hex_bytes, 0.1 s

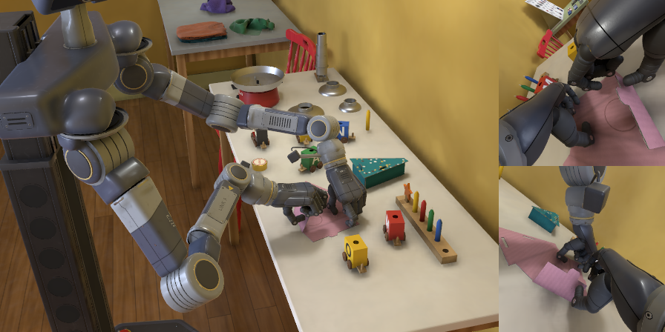R 104 841 1180, 41 91 7, 89 -42 15, 17, tips 17 24 106, 17 69 107, 6 44 74, -10 40 66, -21 39 60. L 181 879 1208, 1 100 -1, -41 2 91, 25, tips 19 -19 106, 16 -75 108, 6 -43 74, -10 -40 66, -21 -39 60. Base. Camera 876, -3 50 86, 100 6 0

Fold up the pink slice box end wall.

80182F832800800800D30800800800800800800800800800800800800800800800800800800800800800AFB800800800800800800800800800800800800800800800800800800
